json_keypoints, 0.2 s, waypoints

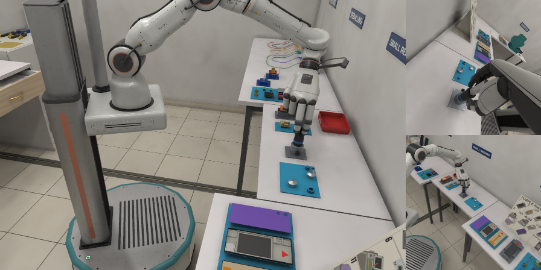R 649 -278 120, 0 0 -100, -57 -82 0, 38, tips 17 37 176, 34 96 178, 9 97 177, -14 61 81, -32 59 73. Camera 97 -1083 621, 20 83 -52, 98 -21 3
{"arm": {"points": [648.4, -278.0, 239.7, 665.2, -254.5, 119.7, 632.1, -302.1, 119.8], "thumb": [16.6, 37.4, 175.5], "index": [34.1, 95.9, 178.2], "middle": [8.6, 97.5, 177.4], "ring": [-14.1, 60.5, 81.0], "little": [-31.6, 59.0, 73.4]}}

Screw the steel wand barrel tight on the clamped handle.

{"arm": {"points": [647.1, -278.3, 265.2, 663.1, -246.1, 145.2, 631.7, -311.1, 145.2], "thumb": [19.6, 30.3, 176.3], "index": [33.7, 104.0, 178.0], "middle": [8.6, 103.8, 178.3], "ring": [-14.2, 56.9, 88.2], "little": [-30.5, 56.9, 79.5]}}
